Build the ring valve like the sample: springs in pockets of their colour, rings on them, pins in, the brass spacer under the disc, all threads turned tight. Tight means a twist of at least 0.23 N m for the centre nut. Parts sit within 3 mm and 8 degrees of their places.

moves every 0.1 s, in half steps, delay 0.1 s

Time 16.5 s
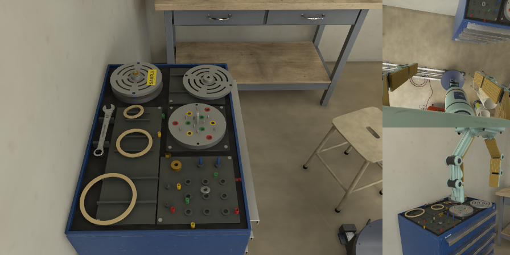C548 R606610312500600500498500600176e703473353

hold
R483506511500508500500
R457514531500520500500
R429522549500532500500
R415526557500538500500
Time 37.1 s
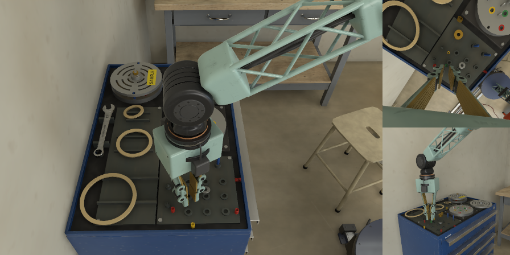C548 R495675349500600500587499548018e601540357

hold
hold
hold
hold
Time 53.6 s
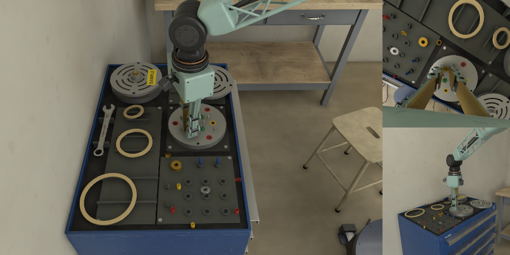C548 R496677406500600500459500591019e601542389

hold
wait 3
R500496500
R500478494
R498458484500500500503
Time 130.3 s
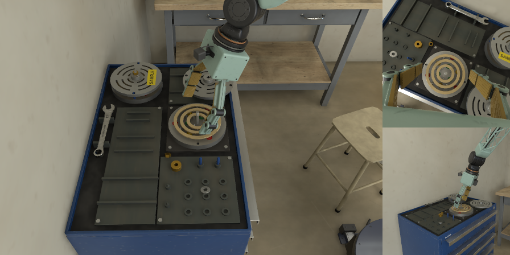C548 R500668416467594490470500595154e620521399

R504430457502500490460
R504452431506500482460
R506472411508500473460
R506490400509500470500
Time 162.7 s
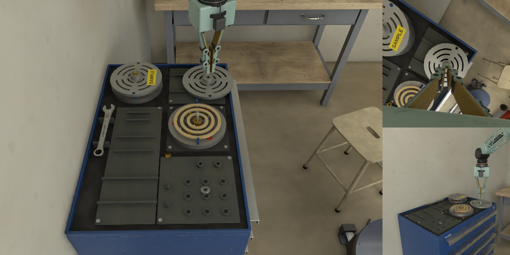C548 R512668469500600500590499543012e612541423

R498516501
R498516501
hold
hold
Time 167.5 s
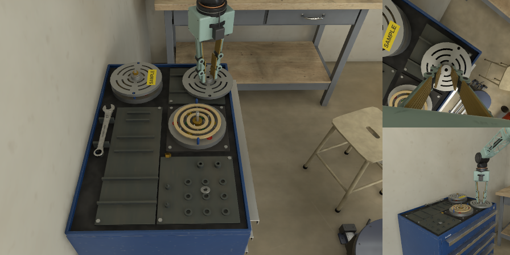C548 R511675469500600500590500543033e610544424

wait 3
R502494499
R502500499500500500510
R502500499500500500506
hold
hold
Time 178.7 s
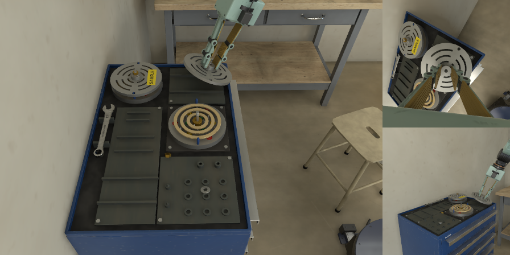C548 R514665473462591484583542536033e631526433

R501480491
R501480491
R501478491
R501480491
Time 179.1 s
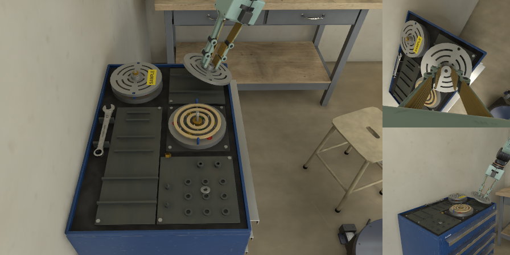C548 R514663471462591484583542536033e632524432

R501482491
R501484493
R502484495
R502484495
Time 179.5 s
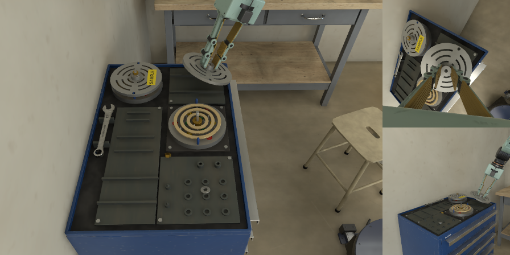C548 R513662470462591484584542536033e632523431

hold
hold
hold
hold
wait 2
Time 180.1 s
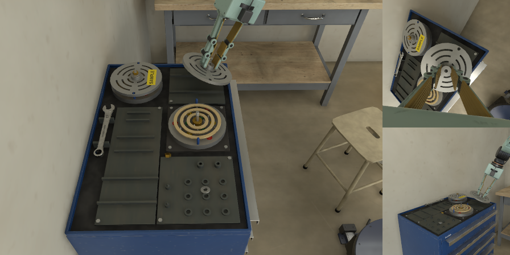C548 R513661469462591483583542536033e632523430

R503488497
R501488493
R500488485
R498488479
R497488473
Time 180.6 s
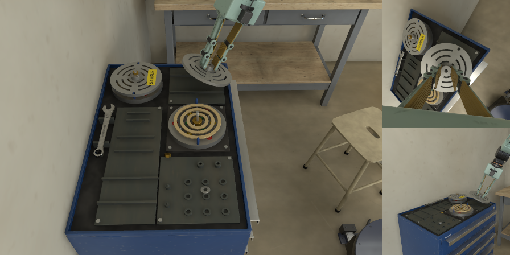C548 R513661467462591483583542536033e632523429

R498488468
R497488462
R496486458
R495486457
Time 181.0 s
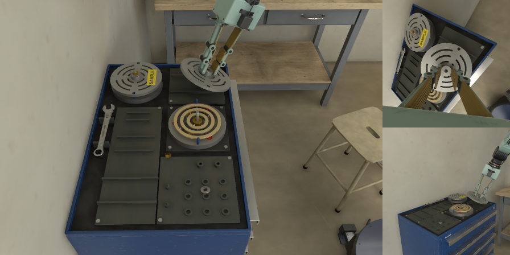C548 R512661460461591484583542536033e631521426

R496488458
R495488457
R495488457496498502500
R495488457
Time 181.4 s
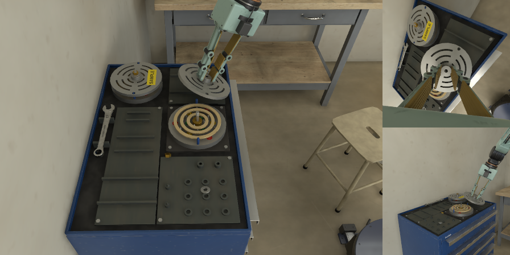C548 R510661451461591484583542536033e631519420

R496490458
R497488456
R495488457
R498486458
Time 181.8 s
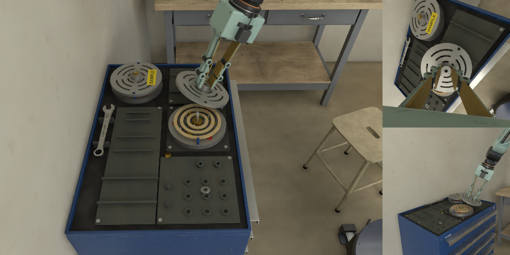C548 R509661442461591483583542536033e630518416

R495488457
R496488458
R496488458
R495488457
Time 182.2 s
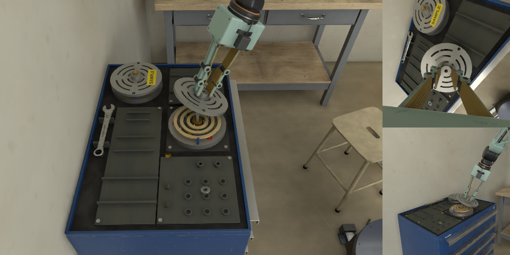C548 R507661433461591483583542536033e629516411

R495488457
R497488460
R496488465
R497488471
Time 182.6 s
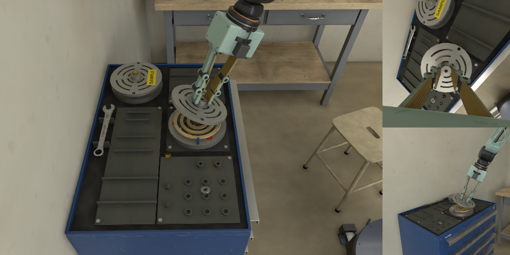C548 R506661424462591483583542536033e629515406

R500488478
R500488485
R500488489
hold
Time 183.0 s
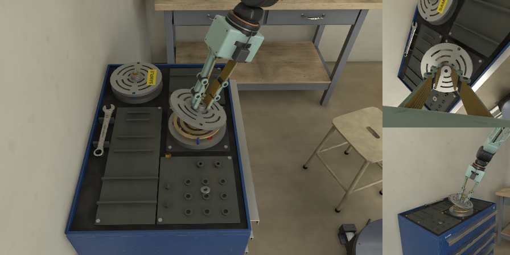C548 R505661419462591483583542536033e628515403

hold
hold
hold
hold
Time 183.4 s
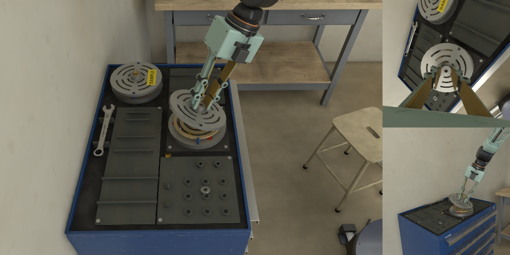C548 R505661419462591483583542536033e628515403

R504488500501500502500
hold
hold
hold
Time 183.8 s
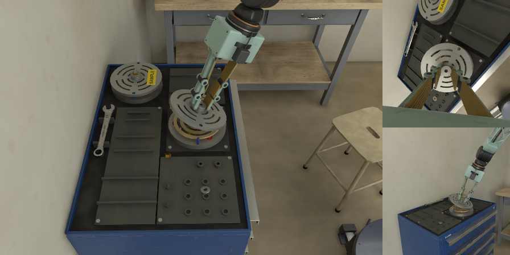C548 R505661419462591483583542536033e628514403

hold
R500488500
R500490500500500500500
R500490500502500495500
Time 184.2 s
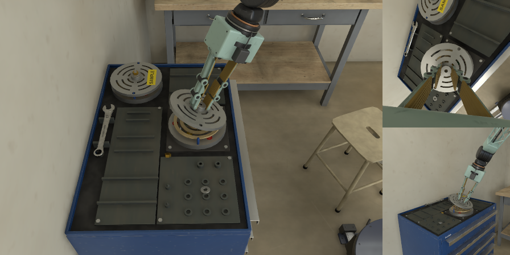C548 R505661419462591483583542536033e628514403

R499492498502500495500
R497492499502500495500
R499494498502500495500
R499494498504500494500
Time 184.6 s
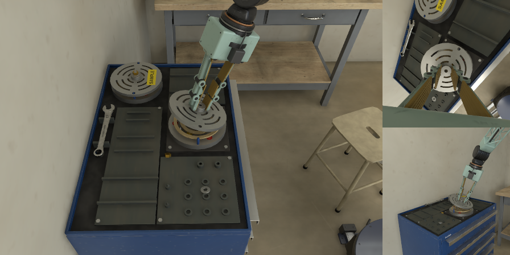C548 R504661419468594486586535537033e626516402

R499492498504500494500
R499490498504500494500
R499490498503500492500
R497492499503500492500
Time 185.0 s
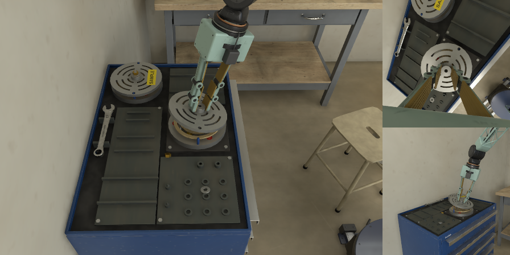C548 R504662419474596489588528538033e623519400

R498492501502500495500
R500490500501500497500
R499488498
hold
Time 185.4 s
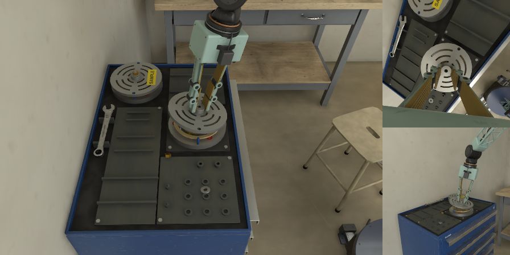C548 R503662418479597491589523539033e620521399

R502490499500500500500
hold
hold
hold
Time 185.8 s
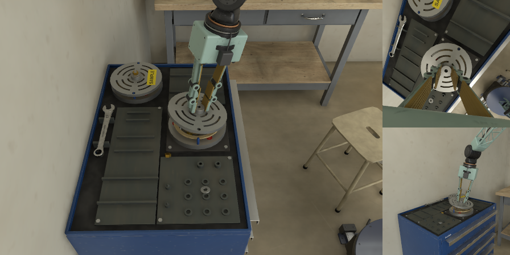C548 R503663418480598491590522539033e619522399

hold
R503488501502500499500
R500488500501500497500
R499488498502500495500
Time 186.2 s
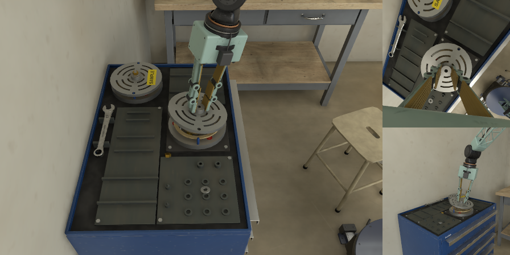C548 R503662418480598492590521539033e619522398

R498490501502500495500
R497492499504500494500
R499494498503500492500
R499492498503500492500
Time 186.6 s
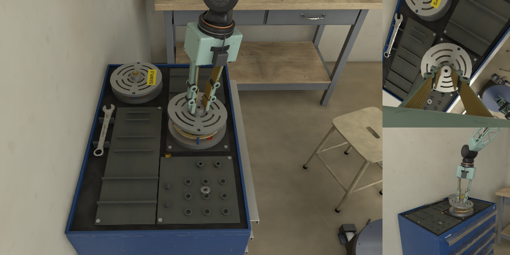C548 R502663418486599494591515539033e617524397

R497494499504500494500
R497496497504500494500
R497498499505500491500
R499500498503500492500
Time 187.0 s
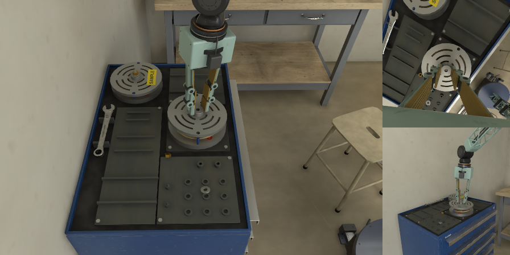C548 R502664418493600497591508540033e613528396

R499500498503500497500
R502516499502500495500
R497526499
hold
